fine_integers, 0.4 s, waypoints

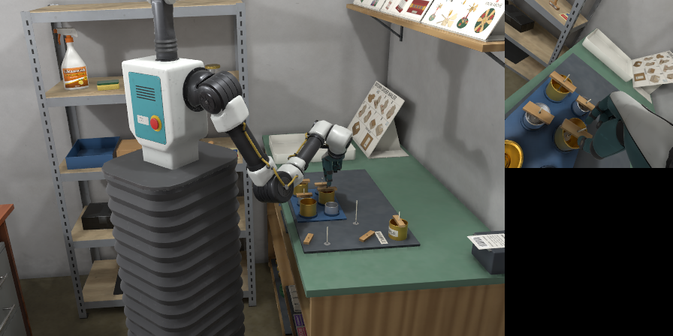R 489 -246 107, 0 0 -100, 73 68 0, 12, tips 15 28 125, 15 66 125, 6 44 73, -10 40 66, -21 39 59. Base. Camera -994 -1150 850, 71 60 -37, 64 -77 -3
48865,-24569,10675,12482,28828,31,1170,1496,2835,12484,1545,6582,12509,617,4429,7341,-957,4043,6614,-2117,3856,5930,0,0,0

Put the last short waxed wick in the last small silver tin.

48933,-24513,11507,12479,28835,35,725,1496,3235,12384,1545,6180,12508,613,4354,7390,-959,4043,6627,-2050,3875,5884,0,0,1
